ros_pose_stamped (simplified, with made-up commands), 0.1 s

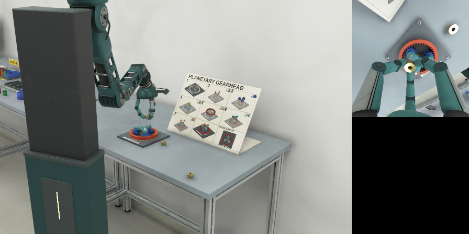R 547 11 100, 0 0 -100, -99 13 0, 21, tips 0 -19 152, 16 9 151, -16 9 152. Base. Camera -1094 -742 745, 88 33 -34, 35 -94 1
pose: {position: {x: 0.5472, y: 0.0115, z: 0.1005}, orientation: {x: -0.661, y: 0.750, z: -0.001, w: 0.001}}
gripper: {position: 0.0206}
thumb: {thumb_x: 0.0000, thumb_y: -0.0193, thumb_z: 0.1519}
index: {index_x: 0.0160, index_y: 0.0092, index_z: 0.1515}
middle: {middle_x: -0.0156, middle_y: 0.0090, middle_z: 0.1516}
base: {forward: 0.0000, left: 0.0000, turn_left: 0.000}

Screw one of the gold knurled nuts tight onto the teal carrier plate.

pose: {position: {x: 0.5500, y: 0.0138, z: 0.0991}, orientation: {x: -0.661, y: 0.750, z: -0.001, w: -0.001}}
gripper: {position: 0.0059}
thumb: {thumb_x: 0.0000, thumb_y: -0.0110, thumb_z: 0.1486}
index: {index_x: 0.0033, index_y: 0.0020, index_z: 0.1446}
middle: {middle_x: -0.0030, middle_y: 0.0018, middle_z: 0.1446}
base: {forward: -0.0067, left: 0.0000, turn_left: -0.014}
